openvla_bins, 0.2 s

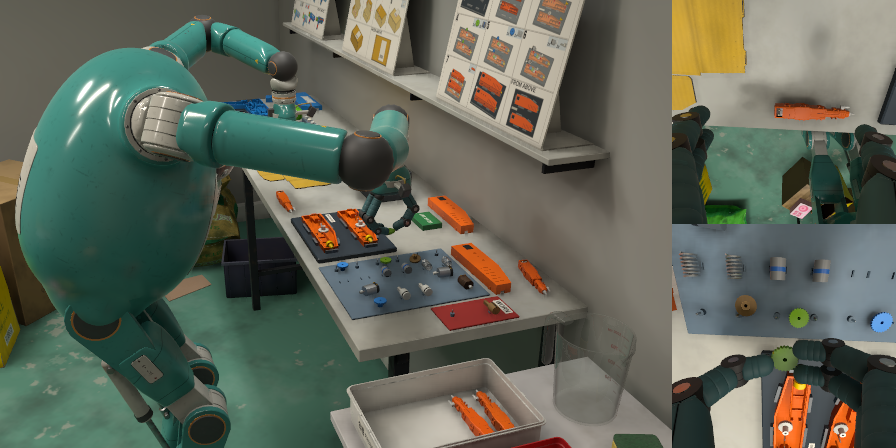R 113 15 1480, 2 92 40, -92 17 -35, 15, tips 0 -17 129, 12 15 131, -12 15 131. L -128 -168 1806, 1 92 40, 30 38 -88, 126, tips 0 75 145, 12 -74 147, -12 -74 147. Base. Camera 661, -2 -92 -39

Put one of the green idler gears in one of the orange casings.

114 114 163 128 133 132 0 128 128 128 128 128 128 128 128 128 128 128 128 128 128 128 255 128 128 128 128 128 128 128 128 128 128 128 128
